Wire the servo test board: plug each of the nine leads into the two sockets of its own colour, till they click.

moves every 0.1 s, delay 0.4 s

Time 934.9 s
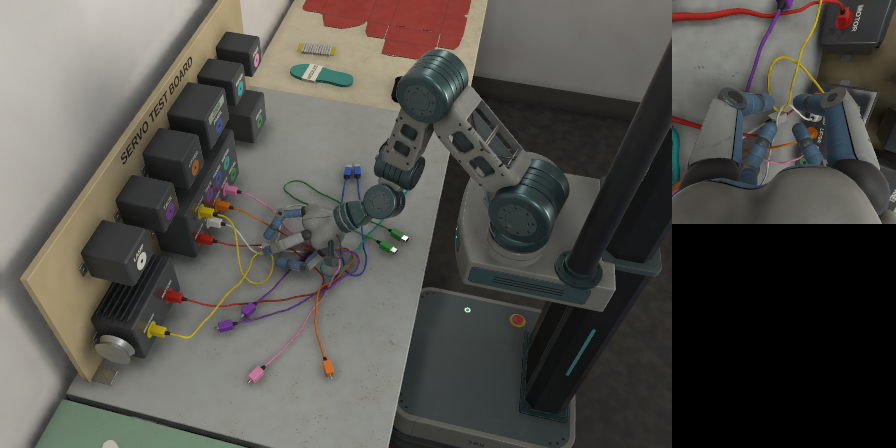C550 R470770460415553498461441570041t500470658i530500658m500530657r474500656e541668465

R493502502t500500499r487500504
R491502501r485500505
R491502500r484500505
Rr483500505
R497502501r483500505
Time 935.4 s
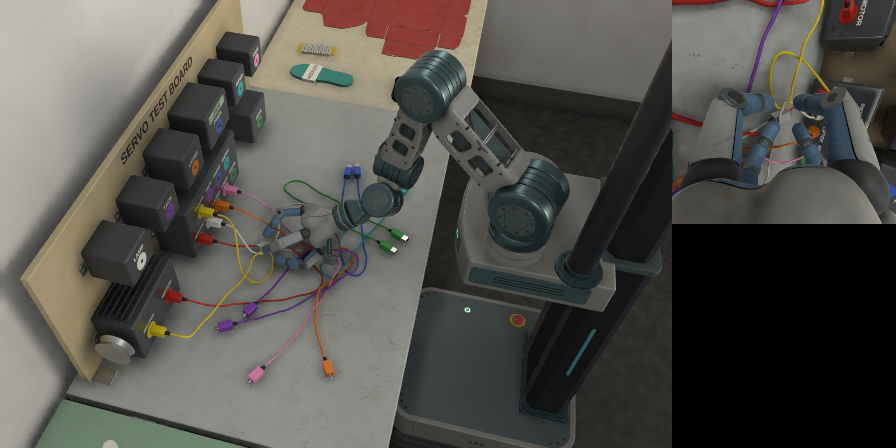C550 R468771462415553498461441570041t500470658i530500658m500530657r478500655e540670467

Rr483500505
Rt500500501r483500505
R498501501t500498501i502500500m500501500r480500505
R499496501r479500505
R500490502500501500500t500498500r479500505
R501491504500503500500r482500504
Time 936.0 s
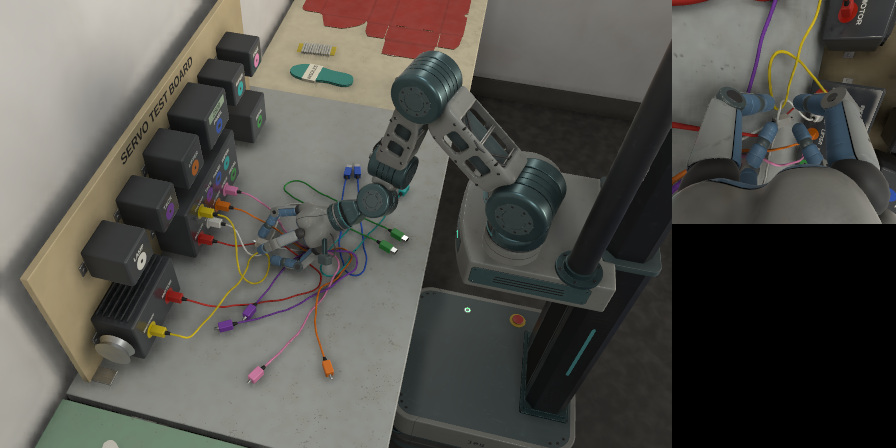C550 R466771462415553498461440570041t500470657i530500658m500530657r474500656e538670467

R501494505500504500500r489500502
R501497504500505500500t500501500r496500501
R501499505500506500500r500500499
R501500505500506500500r503500499
R500500506501506500500r505500499
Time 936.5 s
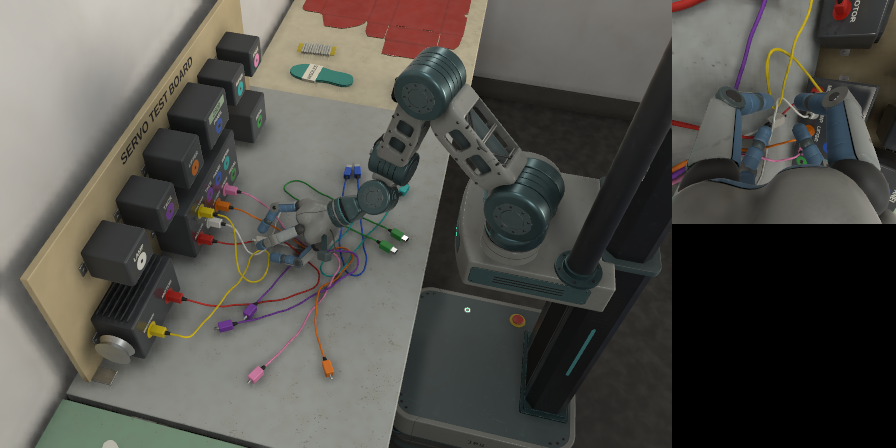C550 R467768462415553499462440571044t500468658i532500658m500531658r458500660e540667465

R500499505501505500500r506500499
R500499504500505500500r507500499e499496489
R501499503r507500499e502498491
Rr506500499
Rr504500499
